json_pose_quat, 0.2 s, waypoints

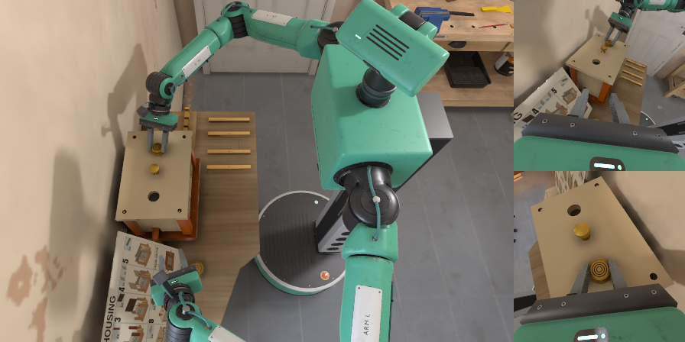R 641 -88 269, 17 60 -78, 96 -26 1, 36. L 545 305 368, 27 -80 -53, -95 -32 0, 40. Base. Camera 372 506 1283, -6 -44 -90, -100 3 5
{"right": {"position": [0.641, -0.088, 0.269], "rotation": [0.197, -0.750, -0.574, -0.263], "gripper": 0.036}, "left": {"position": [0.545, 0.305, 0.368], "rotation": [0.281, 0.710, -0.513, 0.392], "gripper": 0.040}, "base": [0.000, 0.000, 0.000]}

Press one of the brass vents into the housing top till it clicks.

{"right": {"position": [0.640, -0.089, 0.269], "rotation": [0.201, -0.749, -0.573, -0.265], "gripper": 0.000}, "left": {"position": [0.545, 0.304, 0.358], "rotation": [0.280, 0.714, -0.510, 0.390], "gripper": 0.056}}
